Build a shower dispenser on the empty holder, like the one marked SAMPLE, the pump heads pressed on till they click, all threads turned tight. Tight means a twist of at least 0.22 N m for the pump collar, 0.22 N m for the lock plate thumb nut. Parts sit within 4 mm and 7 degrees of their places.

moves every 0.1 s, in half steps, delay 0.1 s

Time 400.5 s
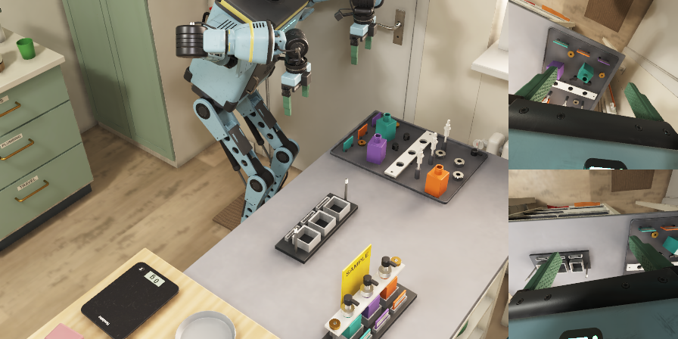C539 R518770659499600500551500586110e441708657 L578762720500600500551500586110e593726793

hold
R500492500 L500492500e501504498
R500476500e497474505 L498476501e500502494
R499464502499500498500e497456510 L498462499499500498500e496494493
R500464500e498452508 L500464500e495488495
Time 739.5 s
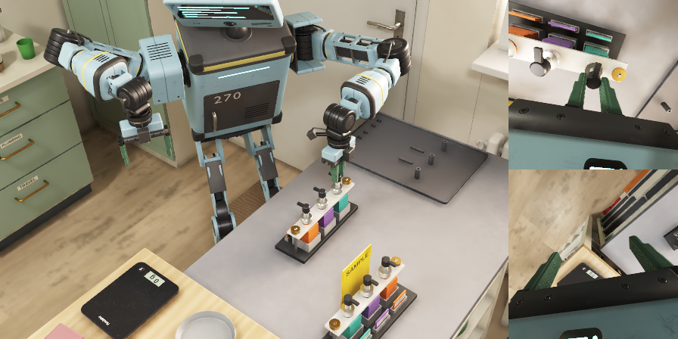C539 R409763589500600500595500530110e352699639 L546802603501600499562501578022e594734663

hold
L501516502
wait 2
L501510502
L501504502
L499500502
L500498500
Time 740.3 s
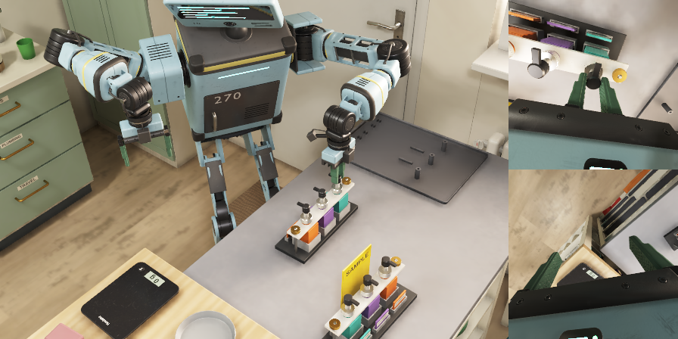C539 R410763588500600500595500530110e352699639 L546802603500600499562500578022e594734663

hold
hold
L500498500500500500511
L500500500
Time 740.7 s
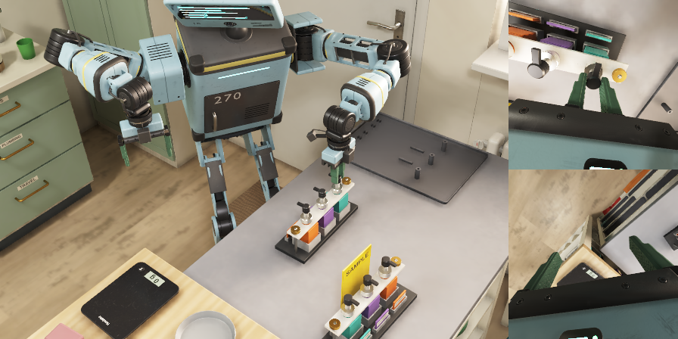C539 R410763588500600500595500530110e352699639 L546802603501600499563500578023e593734662

hold
hold
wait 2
L500490500
L499476502
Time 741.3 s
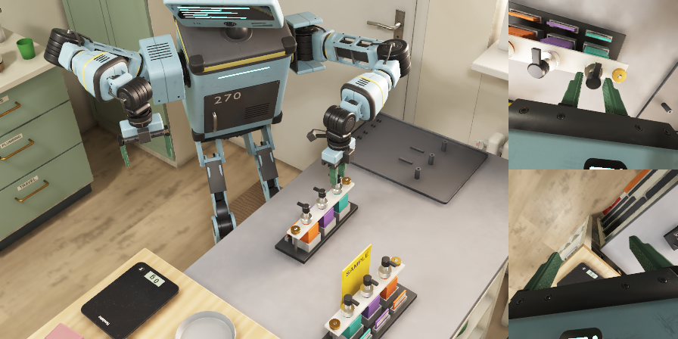C539 R410763588500600500595500530110e352699639 L546801603501600500563500578033e593734662

L499462504
L498456514500500500540
L494456538500500500540
L491462564500500500540e523476537
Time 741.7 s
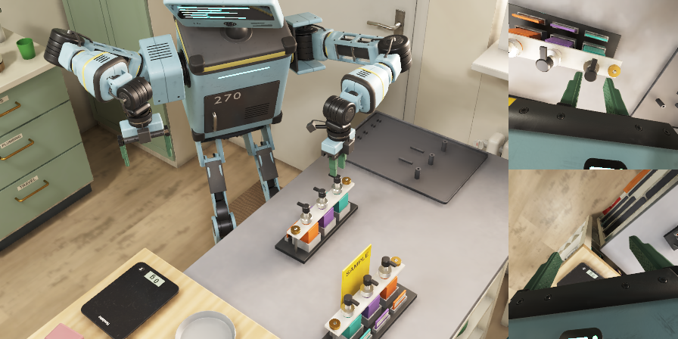C539 R410763588500600500595500530110e352699639 L546792607501600499563500578050e595730666

L488470584502500501530e527480545
L486476591e528482551
L489478582
L490486570
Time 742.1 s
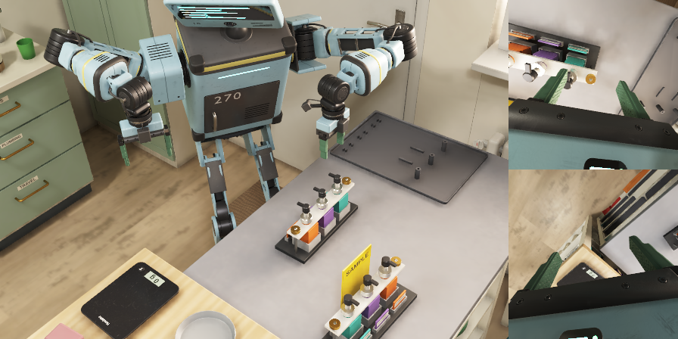C539 R410763589500600500595500530110e352698639 L543786625500600499563500578080e601726676

L493490550
L495494534
L496496524
L498496516
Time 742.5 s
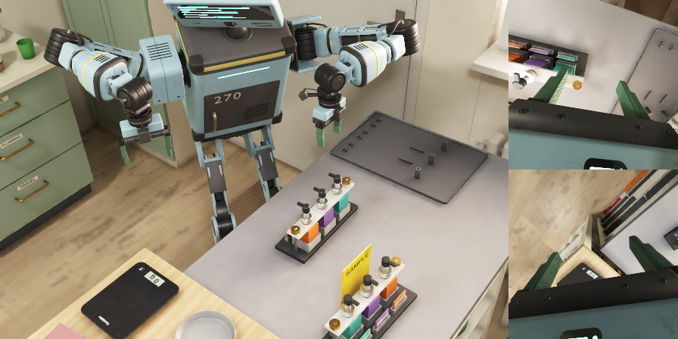C539 R410763588500600500595500530110e352699639 L542785634500600500563500578080e603726680

L497498510
L498500506
L499500502
hold
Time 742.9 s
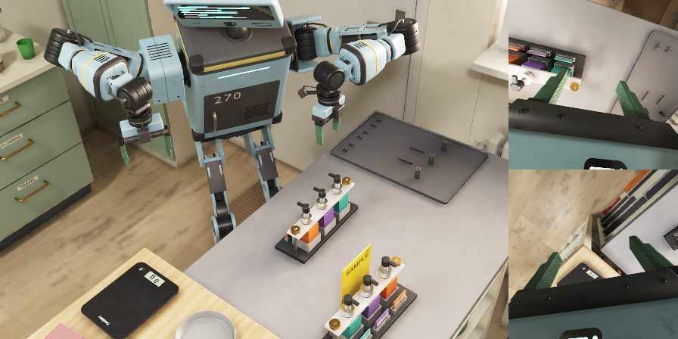C539 R410763588500600500595500530110e352699639 L542785635500600500563500578080e603726681

hold
hold
hold
hold
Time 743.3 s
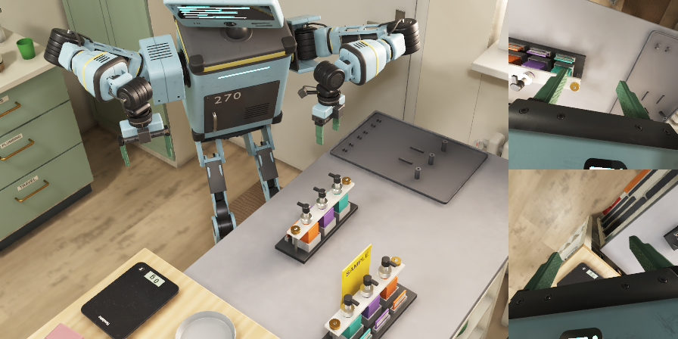C539 R410763588500600500595500530110e352699639 L542784635500600500563500578080e603726681

hold
hold
hold
hold
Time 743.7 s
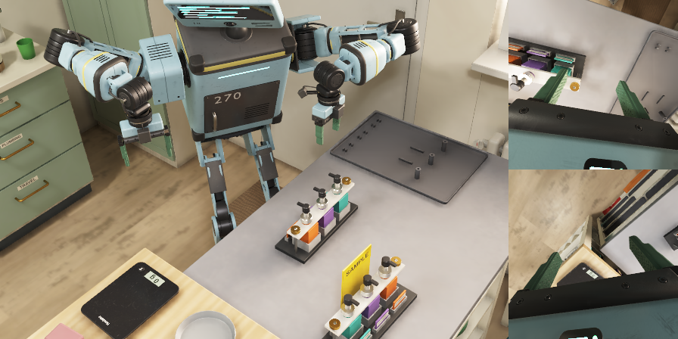C539 R410763588500600500595500530110e352699639 L542785635500600500563500578080e603726681

done
